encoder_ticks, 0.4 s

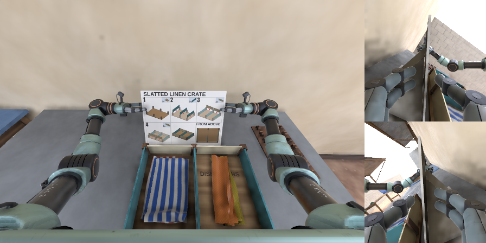R joints 41 22 53 108 -103 35, 596 -201 188, 0 100 0, 87 0 -50, 32, tips 0 -26 145, 12 23 147, -12 23 147. L joints 41 20 53 107 -102 35, 597 189 188, 0 -100 0, -87 0 50, 30, tips 0 24 145, 12 -23 147, -12 -23 146. Torso joints 626. Base. Head 0 48. Camera 131 0 606, 67 0 -74, 0 -100 0
2511,2293,2646,3272,878,2446,32,0,-26,145,12,23,147,-12,23,147,2510,2280,2655,3262,885,2452,30,0,24,145,12,-23,147,-12,-23,146,626,0,0,2048,2048,2594

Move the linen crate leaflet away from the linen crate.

2511,2293,2646,3271,878,2445,19,0,-20,145,12,15,147,-12,16,147,2510,2280,2655,3262,885,2452,16,0,16,145,12,-15,147,-12,-15,146,626,0,0,2048,2048,2594
